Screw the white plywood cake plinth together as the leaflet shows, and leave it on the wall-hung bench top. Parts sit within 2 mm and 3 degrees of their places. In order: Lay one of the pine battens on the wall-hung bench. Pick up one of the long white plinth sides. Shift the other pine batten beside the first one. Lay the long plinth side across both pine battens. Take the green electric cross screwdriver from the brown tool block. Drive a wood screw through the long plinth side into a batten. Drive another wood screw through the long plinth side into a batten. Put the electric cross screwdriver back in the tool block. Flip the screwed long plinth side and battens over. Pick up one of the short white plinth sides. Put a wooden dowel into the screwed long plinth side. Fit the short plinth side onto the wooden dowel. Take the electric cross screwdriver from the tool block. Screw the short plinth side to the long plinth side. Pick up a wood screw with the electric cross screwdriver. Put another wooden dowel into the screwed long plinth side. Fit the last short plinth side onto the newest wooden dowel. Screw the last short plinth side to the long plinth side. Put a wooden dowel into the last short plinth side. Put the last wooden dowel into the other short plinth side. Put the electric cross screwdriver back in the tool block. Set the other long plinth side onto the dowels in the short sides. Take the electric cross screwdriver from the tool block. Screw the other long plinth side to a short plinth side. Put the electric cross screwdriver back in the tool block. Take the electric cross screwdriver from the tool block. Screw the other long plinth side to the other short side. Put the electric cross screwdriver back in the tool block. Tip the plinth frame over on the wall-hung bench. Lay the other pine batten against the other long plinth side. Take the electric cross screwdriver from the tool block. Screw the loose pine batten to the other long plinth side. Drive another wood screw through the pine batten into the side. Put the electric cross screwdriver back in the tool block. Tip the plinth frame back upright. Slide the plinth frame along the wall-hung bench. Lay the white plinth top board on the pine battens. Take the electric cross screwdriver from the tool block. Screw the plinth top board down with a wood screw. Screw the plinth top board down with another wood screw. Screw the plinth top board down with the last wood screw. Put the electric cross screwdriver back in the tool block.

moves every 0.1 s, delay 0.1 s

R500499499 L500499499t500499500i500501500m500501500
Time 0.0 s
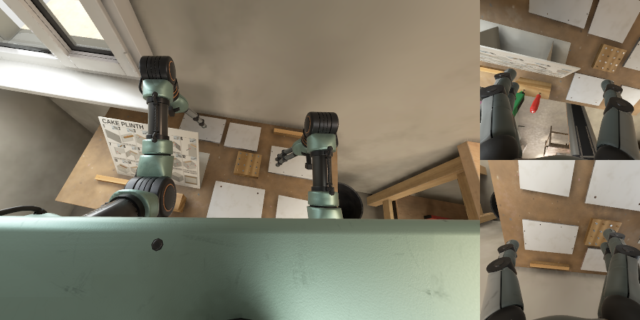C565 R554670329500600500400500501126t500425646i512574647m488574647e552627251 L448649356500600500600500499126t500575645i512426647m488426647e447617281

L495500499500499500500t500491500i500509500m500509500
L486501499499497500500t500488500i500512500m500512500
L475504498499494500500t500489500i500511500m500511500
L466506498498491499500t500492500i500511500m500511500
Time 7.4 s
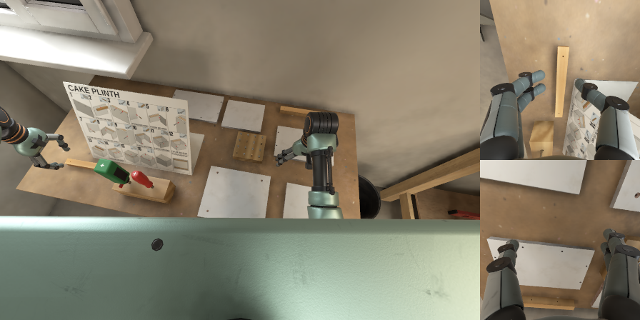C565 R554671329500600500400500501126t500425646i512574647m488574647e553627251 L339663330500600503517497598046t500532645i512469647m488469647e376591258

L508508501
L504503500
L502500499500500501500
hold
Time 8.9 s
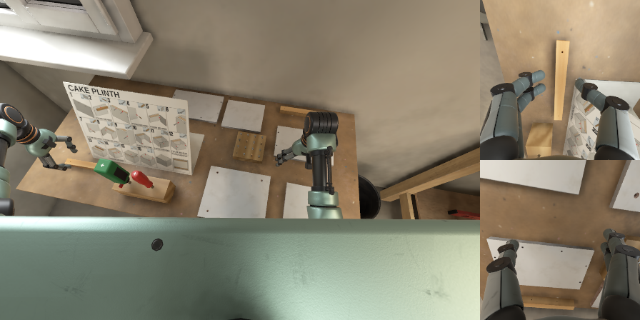C565 R554670329500600500400500501126t500425646i512574647m488574647e553627251 L341667331500600500517500598046t500532645i512469647m488469647e379594262

L500520501
L500524501
L501523500
L501519499
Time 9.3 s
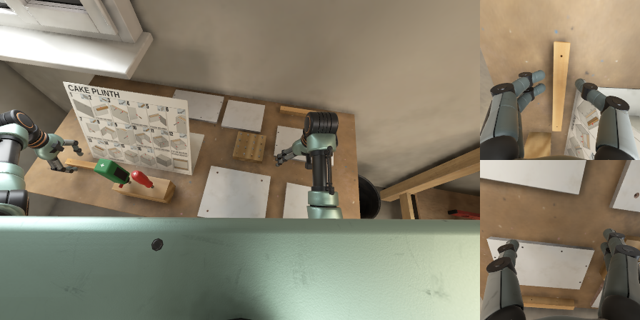C565 R554670329500600500400500501126t500425646i512574647m488574647e553627251 L341677332501600500517500598046t500532645i512469647m488469647e384597268

L501513499500500501500
L501509499
hold
L501500499
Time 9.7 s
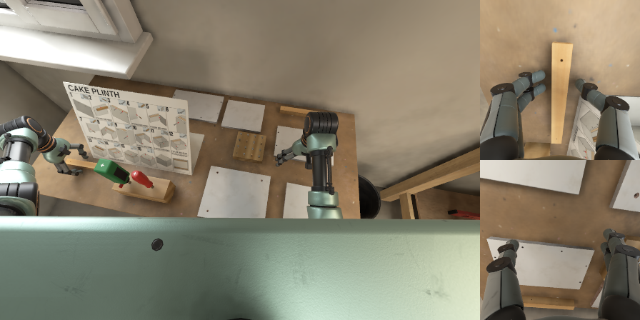C565 R554670329500600500400500501126t500425646i512574647m488574647e553627251 L341682332500600500517500598046t500532645i512469647m488469647e386598271

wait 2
Lt500496500i500504500m500504500
Lt500495500i500505500m500505500
Li500505500m500505500
Lt500495500i500505500m500505500
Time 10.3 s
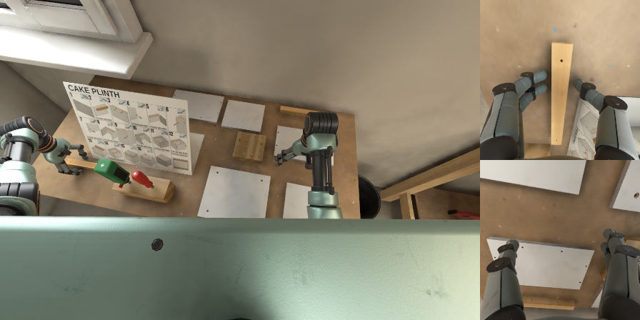C565 R554670329500600500400500501126t500425646i512574647m488574647e553627251 L341682332500600500517500598039t500529645i512473647m488473647e386598271

Lt500495500i500505500m500505500
Lt500495500i500505500m500505500
Lt500495500i500505500m500505500
Lt500495500i500505500m500505500
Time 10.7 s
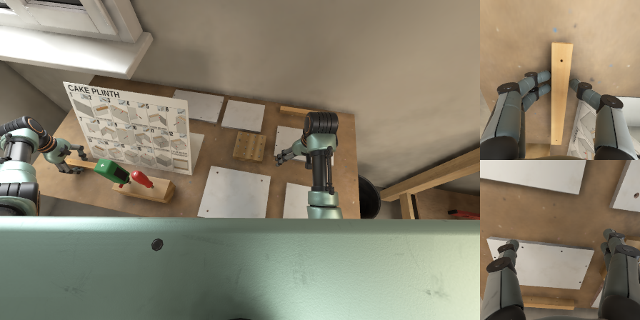C565 R554670329500600500400500501126t500425646i512574647m488574647e553627251 L341682332500600500517500598028t500523645i512478647m488478647e386598271

Lt500495500i500505500m500505500
Lt500495500i500505500m500505500
Lt500499500i500501500m500501500
Lt500486494i500511496m500511496
Lt500473486i500521490m500521490
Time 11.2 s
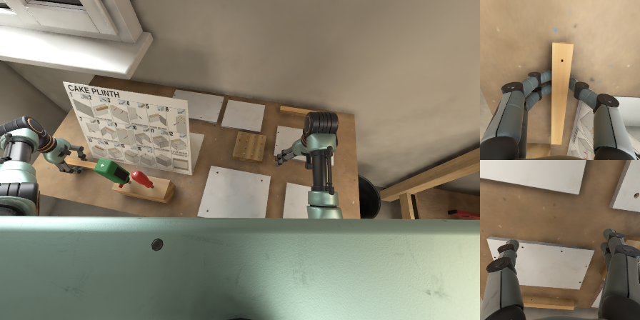C565 R554670329500600500400500501126t500425646i512574647m488574647e553627251 L341682332500600500517500598020t500519646i512482647m488482647e386598271

Lt500465479i500528486m500529486
Lm500528486
Li500528486
hold
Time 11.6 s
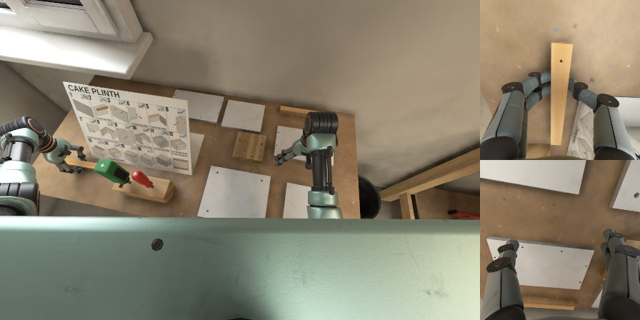C565 R554670329500600500400500501126t500425646i512574647m488574647e553627251 L341682332500600500517500598017t500517644i512483646m488483646e386598271

hold
L501491499
L501482499
L500476498
L501476498
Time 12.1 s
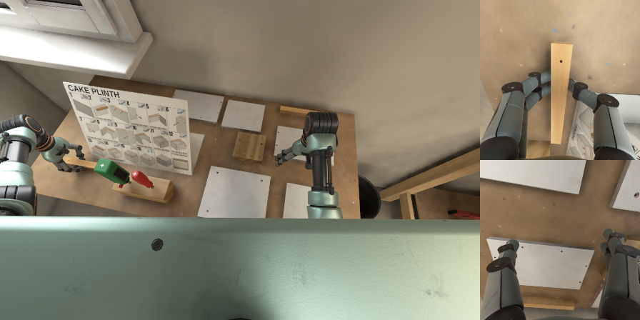C565 R554670329500600500400500501126t500425646i512574647m488574647e553627251 L341677332499600500517500598017t500517644i512483646m488483646e383597267

L501480499
L501486499
L501493499
hold
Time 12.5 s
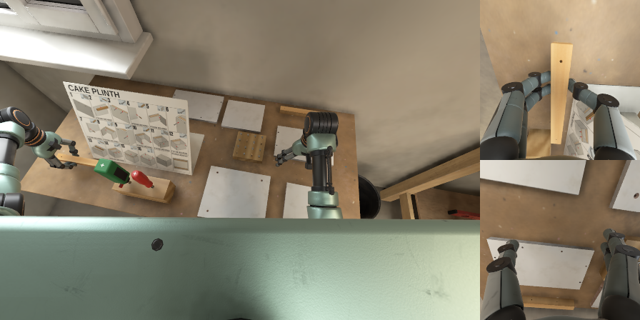C565 R554670329500600500400500501126t500425646i512574647m488574647e553627251 L341671332499600500517500598017t500517644i512483646m488483646e381596265

hold
L501498499
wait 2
R500496501500500503500t500508500i500492500m500492500 L500490502501501499500
R500492503500500505500t500512500i500488500m500488500 L500480507501502499500
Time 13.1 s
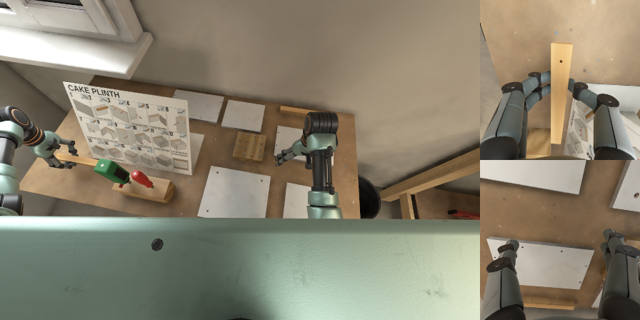C565 R554670329500600500400500501126t500425646i512573647m488573647e554627252 L341670332500600500517500598017t500517644i512483646m488483646e381595265

R499488505500501508500t500511500i500489500m500489500 L500470511502504498500
R498485505499501512500t500509499i500490499m500490499 L500462515502505497500
R498481507499500514500t500507500i500489500m500489500 L501454516503506496500
R497478508499500515500t500506500i500489500m500489500 L504449518503508495500
